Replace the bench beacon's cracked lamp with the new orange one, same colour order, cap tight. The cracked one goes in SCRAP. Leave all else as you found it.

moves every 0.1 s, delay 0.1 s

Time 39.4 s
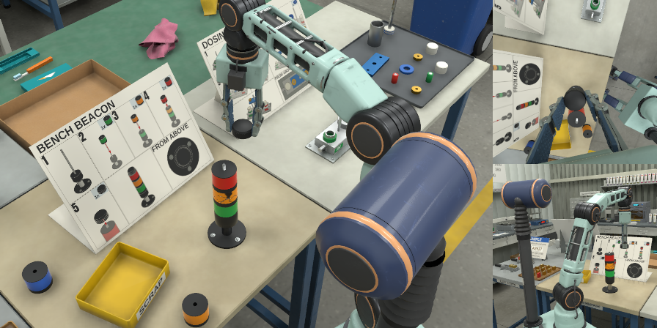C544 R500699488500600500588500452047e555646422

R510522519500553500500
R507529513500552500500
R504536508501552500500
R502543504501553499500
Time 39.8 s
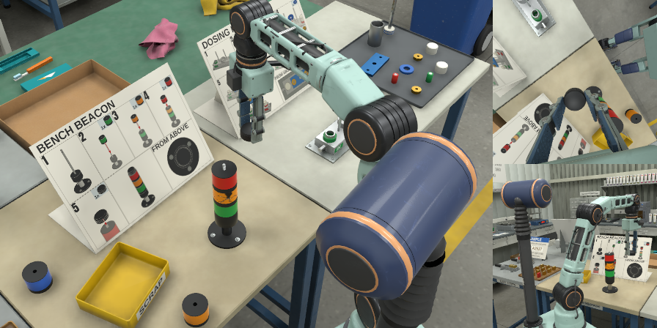C544 R503710494500600500535500406047e554647423

R501547501500552500500
R500549500500551501500
R500550500500550501500
R499549500500537500500
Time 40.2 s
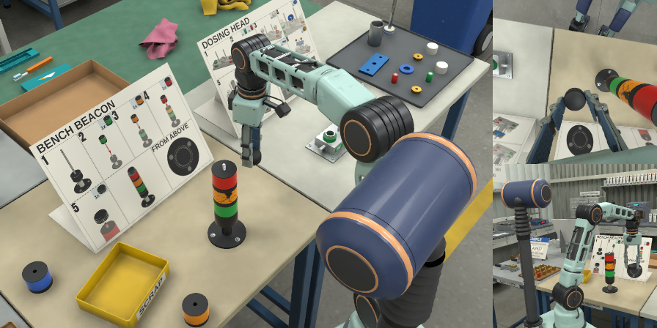C544 R503731495500600500459500409047e553647423

R500550500500523500500
R501546500501511500500
R501540500
R500532500
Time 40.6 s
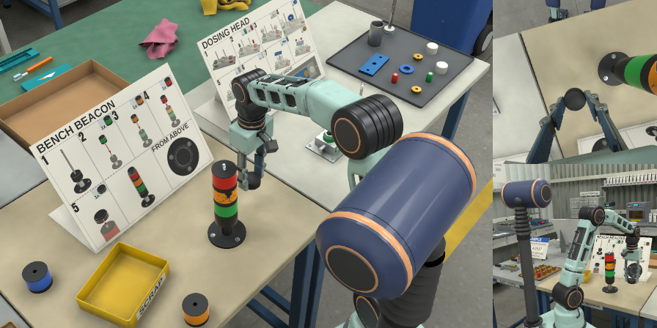C544 R504754495500600501433501426047e549650428

R499525500
R499516500
R500509499
R500504499
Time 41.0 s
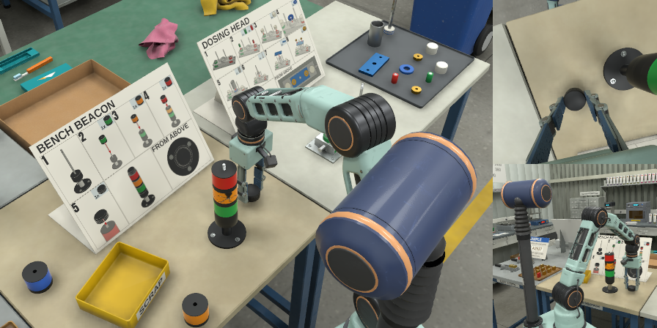C544 R503762495500600501433501426047e548651430

R500501500
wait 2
R500500500
R500502500499500500500
R500504500
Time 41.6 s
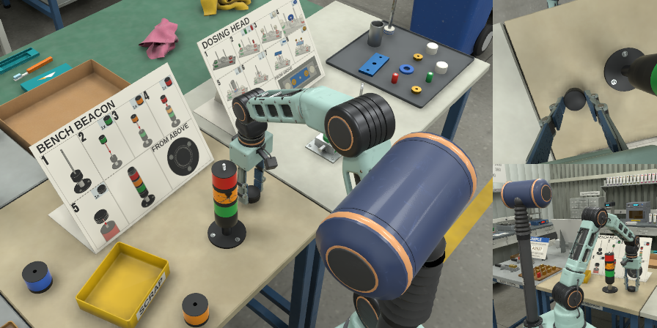C544 R503763495500600501433501425047e547652431

R500505500
R500505500
R500505500
R500504500
